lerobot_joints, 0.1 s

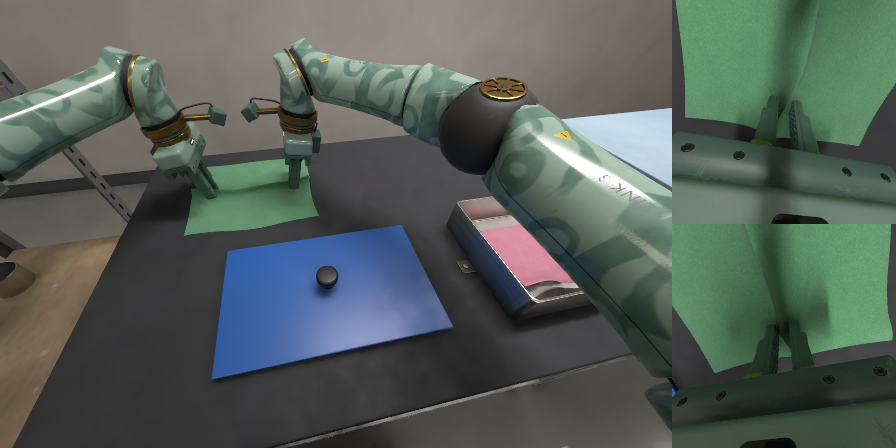R joints 114 2 -99 44 -102 98 -77, 669 -14 15, 0 18 -98, 100 -2 0, 14. L joints 109 23 -88 59 -117 107 -90, 672 161 14, 0 -15 -99, -100 3 0, 14. Torso joints 165. Base. Camera 223 -16 345, 66 -14 -74, -20 -98 0
{"right_j1.pos": 113.6, "right_j2.pos": 1.7, "right_j3.pos": -98.7, "right_j4.pos": 44.4, "right_j5.pos": -102.0, "right_j6.pos": 98.1, "right_j7.pos": -77.4, "right_grip.pos": 13, "left_j1.pos": 109.1, "left_j2.pos": 23.3, "left_j3.pos": -87.6, "left_j4.pos": 59.1, "left_j5.pos": -117.1, "left_j6.pos": 107.2, "left_j7.pos": -89.8, "left_grip.pos": 13, "t1.pos": 165.1, "forward.pos": 0.0, "left.pos": 0.0, "turn_left.pos": 0.0}

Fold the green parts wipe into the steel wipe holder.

{"right_j1.pos": 112.9, "right_j2.pos": 0.8, "right_j3.pos": -98.8, "right_j4.pos": 42.6, "right_j5.pos": -102.1, "right_j6.pos": 97.8, "right_j7.pos": -78.2, "right_grip.pos": 8, "left_j1.pos": 108.5, "left_j2.pos": 23.1, "left_j3.pos": -87.5, "left_j4.pos": 58.5, "left_j5.pos": -117.0, "left_j6.pos": 106.4, "left_j7.pos": -89.9, "left_grip.pos": 8, "t1.pos": 163.9, "forward.pos": 0.2, "left.pos": 0.2, "turn_left.pos": 0.0}
